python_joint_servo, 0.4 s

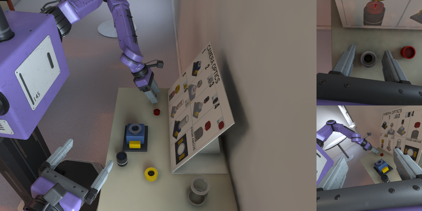R joints 145 126 45 127 122 82 -75, 368 -267 274, 24 97 -7, 93 -25 -26, 94. L joints 118 63 38 132 33 63 64, 455 235 24, 47 -1 -88, -3 -100 0, 56. Torso joints 703. Camera 555 -558 749, -8 71 -70, 99 13 3
right.servo_j([2.539, 2.196, 0.793, 2.218, 2.138, 1.438, -1.305])
right.gripper.move(0.094)
left.servo_j([2.061, 1.097, 0.667, 2.312, 0.572, 1.099, 1.125])
left.gripper.move(0.056)
torso.move(0.703)

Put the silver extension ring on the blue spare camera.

left.servo_j([2.062, 1.094, 0.669, 2.314, 0.574, 1.102, 1.126])
left.gripper.move(0.024)
